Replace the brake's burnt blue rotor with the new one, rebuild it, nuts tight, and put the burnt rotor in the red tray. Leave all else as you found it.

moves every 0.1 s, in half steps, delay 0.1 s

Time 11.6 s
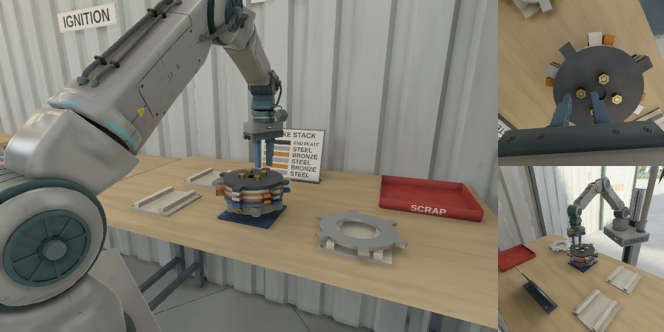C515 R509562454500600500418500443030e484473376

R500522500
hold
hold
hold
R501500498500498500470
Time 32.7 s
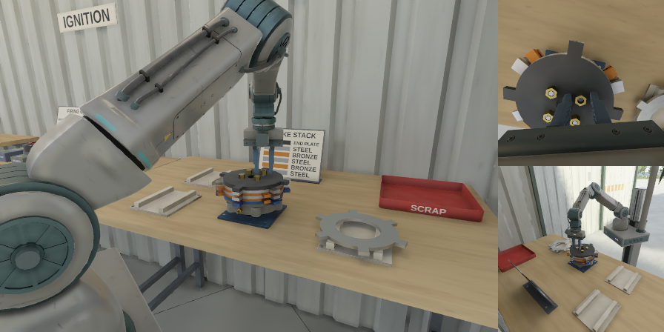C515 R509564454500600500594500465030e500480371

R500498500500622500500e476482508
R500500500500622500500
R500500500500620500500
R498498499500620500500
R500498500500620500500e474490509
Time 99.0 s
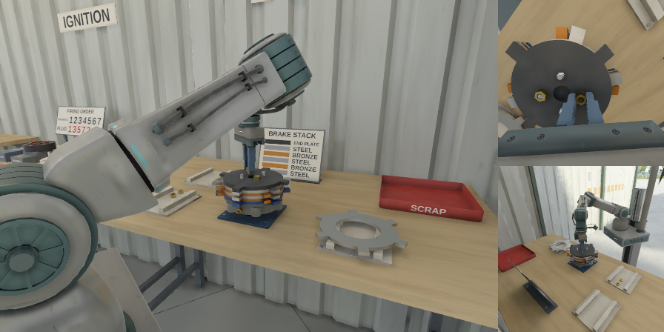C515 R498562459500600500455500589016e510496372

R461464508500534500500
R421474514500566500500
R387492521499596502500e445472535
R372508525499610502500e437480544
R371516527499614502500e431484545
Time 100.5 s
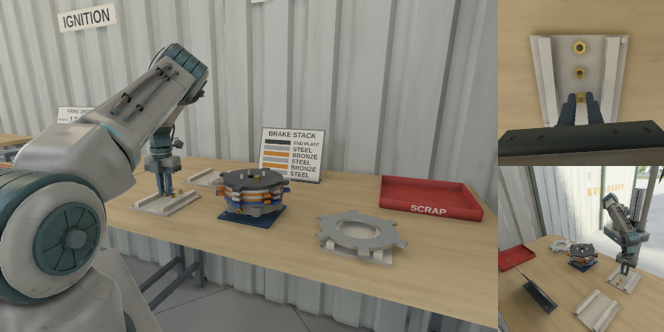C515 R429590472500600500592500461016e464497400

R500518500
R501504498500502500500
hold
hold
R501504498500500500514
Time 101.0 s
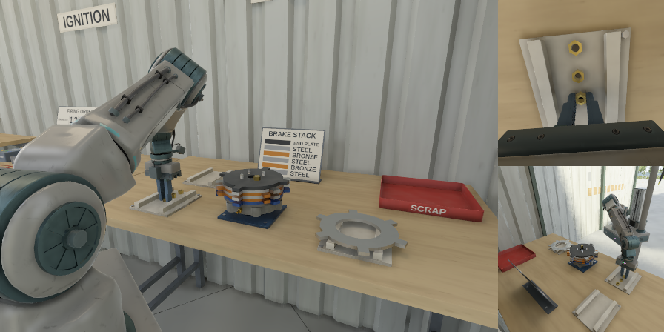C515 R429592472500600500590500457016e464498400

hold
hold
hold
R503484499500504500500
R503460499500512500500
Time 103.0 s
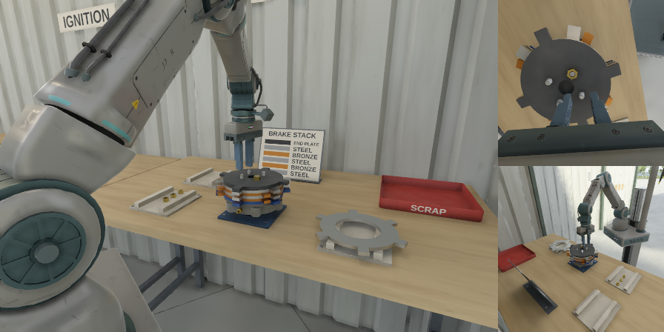C515 R500559445500600500427500431030e484465366

R531536490500530500500
R507532497500514500500
R498516499
hold
R500500500501500498500
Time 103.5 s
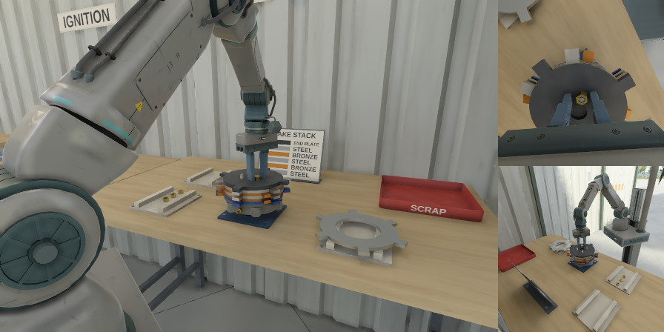C515 R504565444500600500418499443030e486466367

R500500500
R500500500500500500500
R500498500500500500470
hold
hold
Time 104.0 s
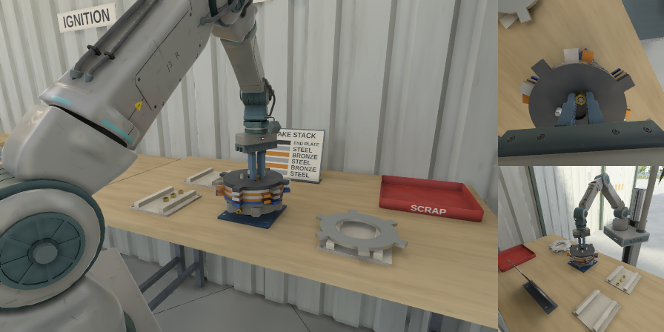C515 R504565443500600500418500443016e485466367

R502500501500500500500
R502500501500474500500
R502500501500426500500
R502500501500390500500
R502500501500380500500e536514486
R503500502500378500500
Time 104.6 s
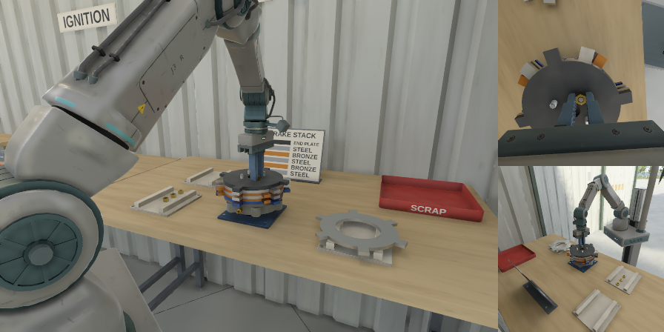C515 R504565443500600500452500412016e489467366

R503500502500378500500
R503500502500378500500e538520487
R503500502503376499500
R503500502502376501500
R502500504500378500500e537526488
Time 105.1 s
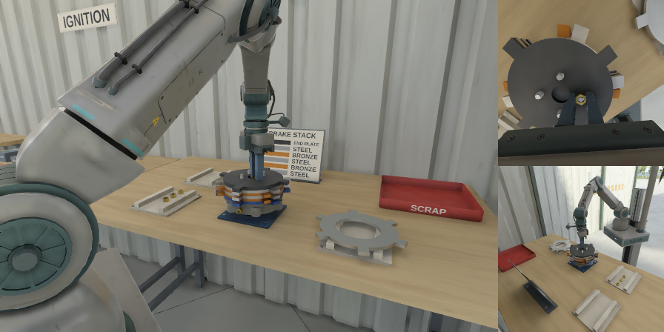C515 R504565443500600499558500419016e498472363

R502500504501378498500
R502500504503378499500
R502500504502378501500e534530489
R502500504502376501500
R502500504502376501500
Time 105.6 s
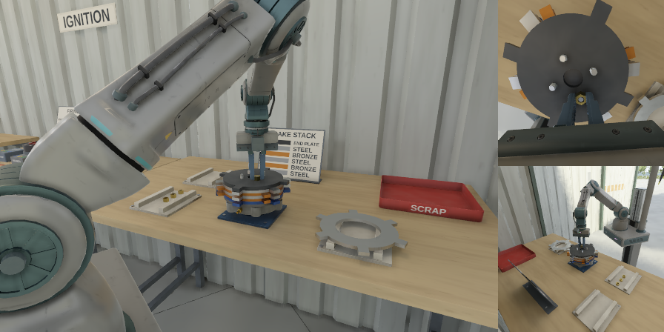C515 R504565443500600499596501528016e508480360

R502500504503378499500e532532492
R502500504503378499500
R501500503502378501500
R501500503500378500500e527536496
R501500503500378500500
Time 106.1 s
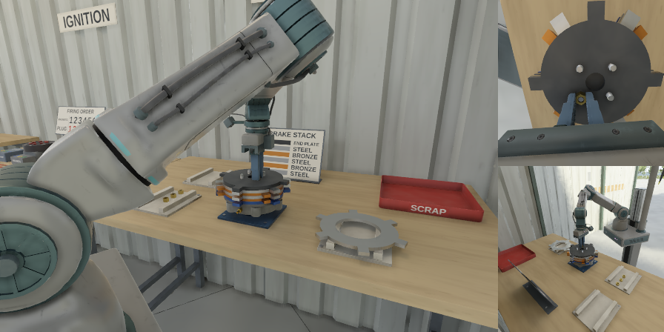C515 R504565443500600499516501599016e516488358

R502502501502378501500
R502502501502376501500e522534496
R502502501502376501500
R500502500500378500500e518534498
R501502498500396500500
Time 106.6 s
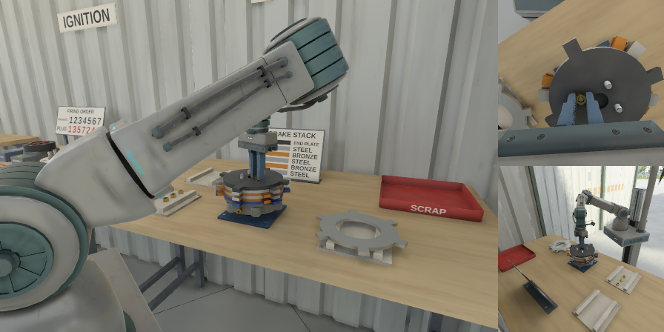C515 R504565444500600499417500556016e521496358

R503502499502422501500
R503502499500454500500
R503502499500480500500
hold
hold
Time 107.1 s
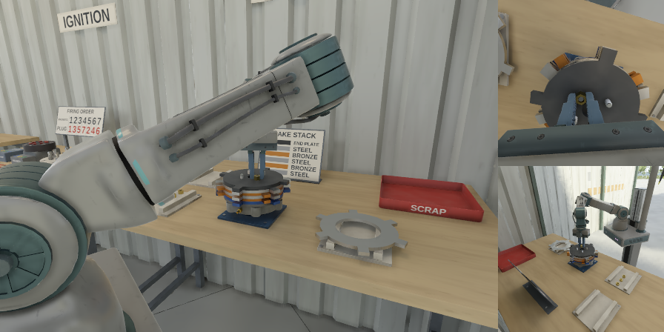C515 R504565444500600500400500510016e522499358

R503502499500550500514e498496499
R503502499500600500500
R500500500500620500500
R497498501500622500500e483468500
R500500500500622500500
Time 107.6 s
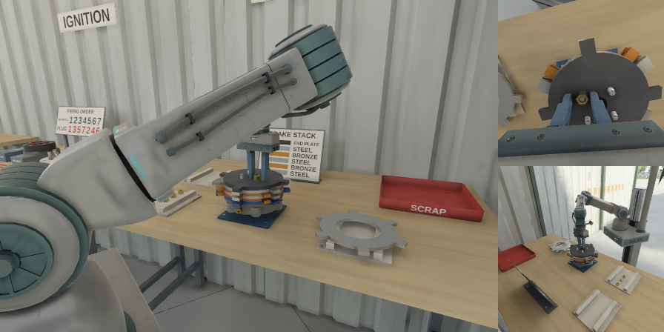C515 R504565444500600500429500571030e519493358

R501500498500622500500e483472500
R500498500500620500500
R498498499500620500500
R500498500500622500500e478470504
R500500500500622500500
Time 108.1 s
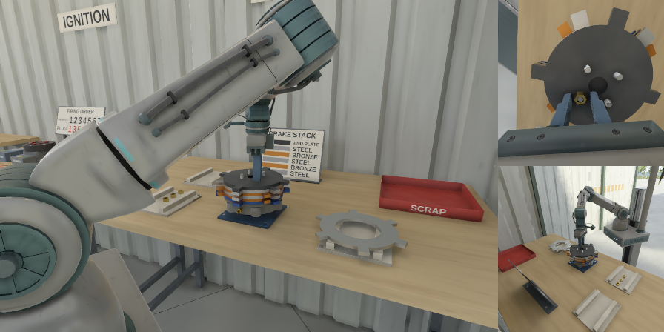C515 R504565444500600500523500597030e514486358

R500500500499620502500
R499498502500620500500e474472507
R500498500500620500500
R500500500500620500500
R500500500500622500500
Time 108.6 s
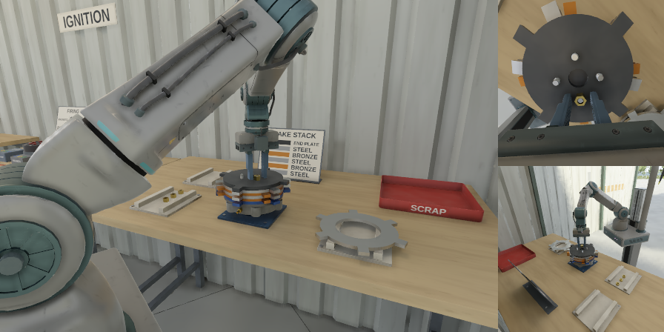C515 R504565444500600500599500510030e506477361

R498500499502622501500e471476507
R498500499502620501500
R500498500499620502500
R499498502500620500500
R500500500500620500500e469482510
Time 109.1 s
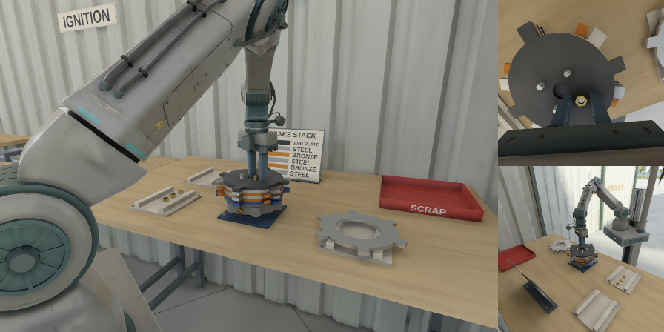C515 R504565444500600500552500415030e496471363

R501500498500620500500
R500500500500618500500
R499498502500604500500
R498498499500582500470e482492505
R501500498500546500500
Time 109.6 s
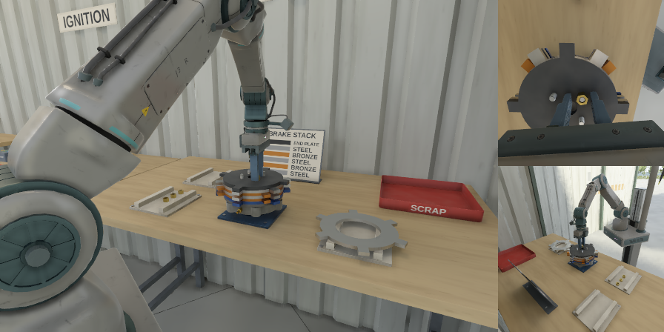C515 R504565444500600500460500408030e489468366

hold
hold
R502500501502492501500
R502500501502450501500
R502500501501404498500
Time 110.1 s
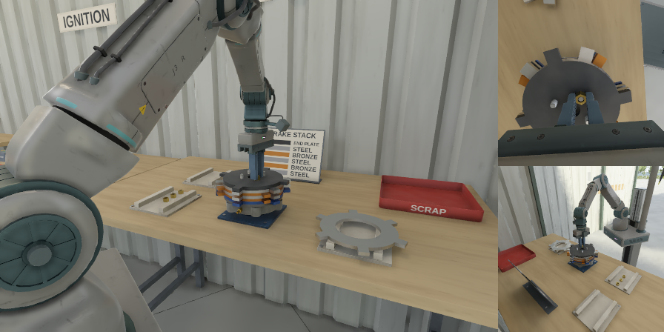C515 R504565443500600500443499418016e489467366

R503500502501380498500
R503500502501376498500e538518487
R503500502500376500500
R503500502500376500500
R502500504503376499500e538524487
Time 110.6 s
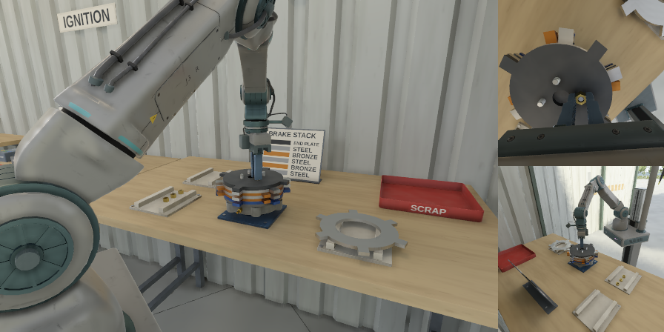C515 R504565443500600499549499413016e498472363

R502500504503376499500
R502500504502376501500
R502500504502376501500e536528490
R502500504503376499500
R502500504503376499500e536532490
